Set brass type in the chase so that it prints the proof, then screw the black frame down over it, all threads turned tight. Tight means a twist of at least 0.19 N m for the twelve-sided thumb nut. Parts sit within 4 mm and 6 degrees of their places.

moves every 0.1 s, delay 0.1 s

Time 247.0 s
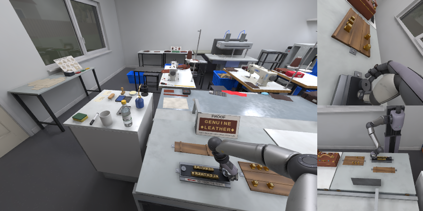C535 R590660318500600500588500453030t513518604i520561606m505560605r491534555e592569276

R498498500500425500500
R498499499500425500500e529496454
R497499499500424500500
R498499499500425500500
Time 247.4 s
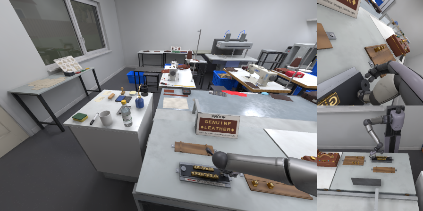C535 R590660318500600500594501534030t513518604i520561606m505560605r491534555e601567263

R497499499501427500500
R496500500501429500500e515498452
R495500501501430499500e500477480
R497500500501431499500e491465500
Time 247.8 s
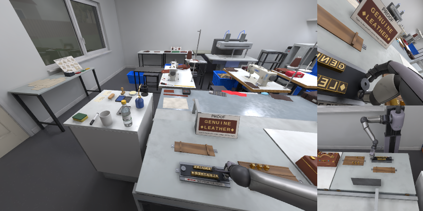C535 R589660319500600500540500592030t513518604i520561606m505560605r491534555e606567247

R499499499500430499500
R500499497499429500500
R500499497499427500500
R500499497499426501500e492505527
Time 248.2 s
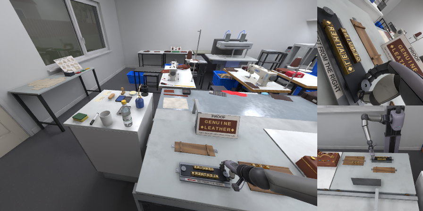C535 R589660319501600501463500593030t513518604i520561606m505560605r491534555e603559251

R499499498499425501500
R499499498499425500500
R498499498499425500500
R498499498499425500500
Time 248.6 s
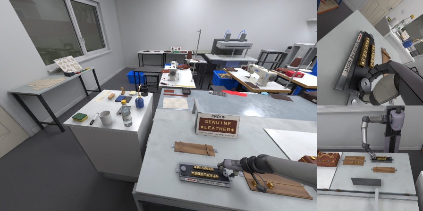C535 R589660318501600501406501535030t513518604i520561606m505560605r491534555e600563262

R498499498499425501500e472520550
R498499499499425501500
R497499500499425501500
R497499500499427500500
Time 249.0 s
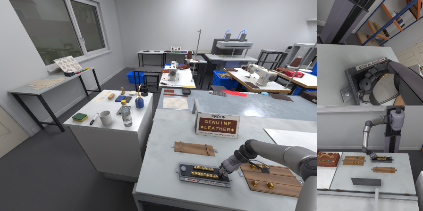C535 R589660318500600501412501453030t513518604i520561606m505560605r491534555e591569277

R498499499499444500500
R498498499499467500500
hold
hold
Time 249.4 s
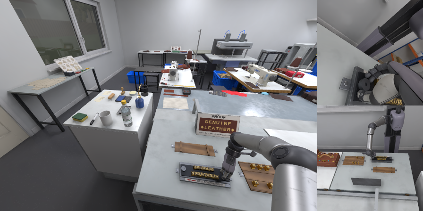C535 R589660318500600500444500417030t513518604i520561606m505560605r491534555e585571284

R499499499500499500500
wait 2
Rt500506500i500494500m501495500
Rt500510500
Ri500494500m500495500
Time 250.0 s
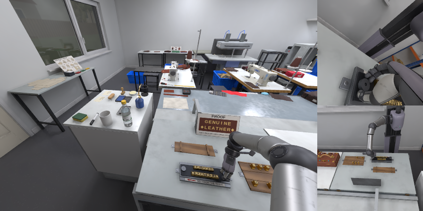C535 R589660318500600500445500417026t513520604i520558606m505558605r491534555e584571284

R500499499500504500500t500499500i500494500m500494500
R499499499500523500500t500502499i500498499m500499499
R499500499500546500500t501508498i499496499m500497499r500500499
R500500499500563500500t502515496i499495498m500496498r500500497
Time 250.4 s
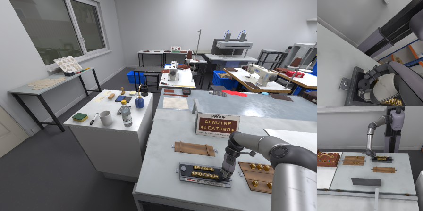C535 R589660318500600500435500424021t512521605i520554606m506555605r491534555e587571282

R500499499500571500500t502512497i499496499m500497499
R500499499500574500500i499495498m500496498
R499499499500576500500t503512497i499494498m499495498r500500498
R498499499500576501500t503513497i499493498m499494498r500500498e525480450
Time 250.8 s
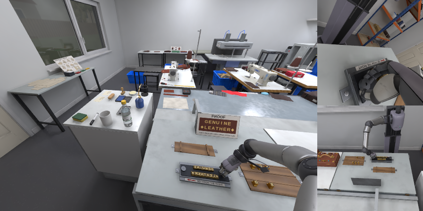C535 R589660318501600500400501491019t511523604i520555605m506555605r491534553e597566268

R498499499501576501500t503514496i499492498m499493497r500500498
R498499499501575501500m500494498r500500498
R498499499500575501500r500500498
R498499499500575501500t503514496r500501498
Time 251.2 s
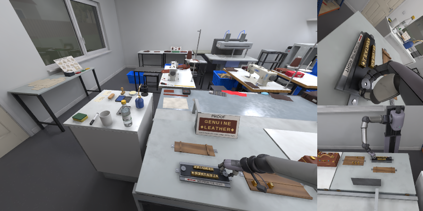C535 R589660318500600500427500569019t512523604i520554605m505554605r492534550e602560254

R498499499500575500500
R499499499500574500500e508508482
R498499499499573500500t504515496i499494498r500501499
R498499499499573500500e509531499
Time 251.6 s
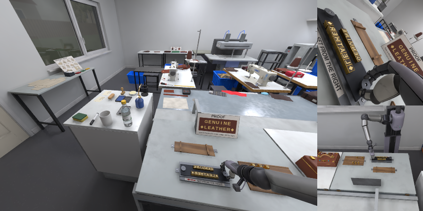C535 R589660319499600501492499600018t511523604i520553605m505554605r491534549e604559249

R499499499499574499500
R500499499499575499500
R500499499499575499500r500501499
R499499500500575499500
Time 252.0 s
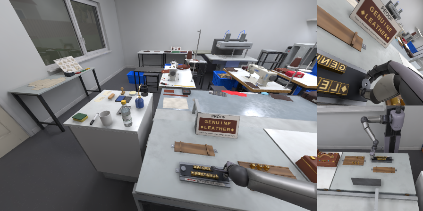C535 R589660318499600500575501566018t513523604i520554605m505555605r491535548e603567257

R498499500500575499500
R498499500500575499500
R498499500500575499500
R498499500500575499500
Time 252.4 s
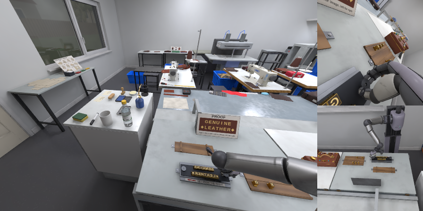C535 R590660318499600500599501488018t514523604i520554605m505554605r491536547e595568273

R498499500500575500500
R498499500500576500500
R499499500500576500500t501514496
R499499499500575500500
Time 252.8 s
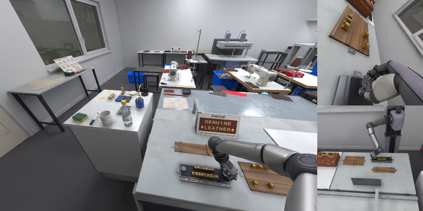C535 R589660318500600500557500418018t513523604i520554605m505554605r491536547e590574279

R499499499500575500500
R499499499500575500500
R499499499500575500500
R499499499500575500500t501512497i499495499m500495498
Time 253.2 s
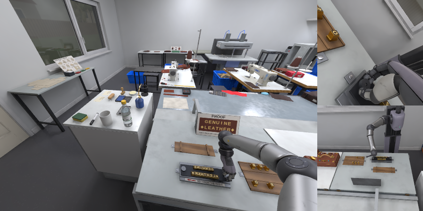C535 R589660318500600500477500403018t513523604i520554605m505555605r491536547e591579278

R499499499500575500500t501513496
R499499499500575500500t501510497i499496499m500496498
R499499499500575500500
R499499499500575501500t502512497i499495498m500494498
